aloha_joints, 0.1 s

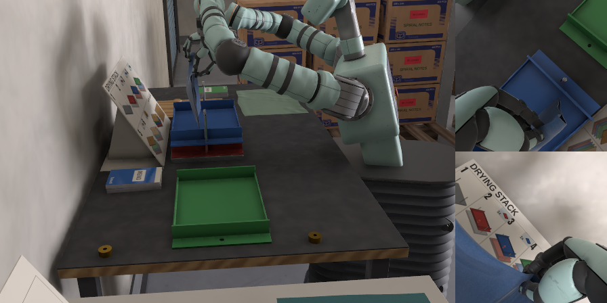R joints 113 57 -66 98 86 -76 74, 633 -46 1084, 31 13 -94, 87 36 34, 0, tips 12 39 102, 19 46 105, 4 48 104. L joints 121 49 -66 83 155 -139 -41, 565 115 1082, 65 27 -71, 66 27 70, 0, tips 14 -39 102, 19 -49 105, 4 -46 104. Torso joints 138. Base. Camera 44 1509 1444, 27 -88 -39, -96 -28 -3
[2.119, 0.850, -1.153, 1.442, 2.700, -2.418, -0.723, 0.00, 0.014, -0.039, 0.102, 0.019, -0.049, 0.105, 0.004, -0.046, 0.104, 1.976, 0.998, -1.146, 1.719, 1.506, -1.318, 1.292, 0.00, 0.012, 0.039, 0.102, 0.019, 0.046, 0.105, 0.004, 0.048, 0.104, 0.138, 0.000, 0.000, 0.000]

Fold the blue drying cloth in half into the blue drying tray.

[2.093, 0.813, -1.132, 1.311, 2.645, -2.451, -0.814, 0.00, 0.017, -0.062, 0.088, 0.016, -0.027, 0.095, 0.004, -0.039, 0.100, 1.970, 0.915, -1.145, 1.571, 1.478, -1.274, 1.205, 0.00, 0.017, 0.063, 0.088, 0.016, 0.025, 0.094, 0.004, 0.041, 0.100, 0.138, 0.000, 0.000, 0.000]
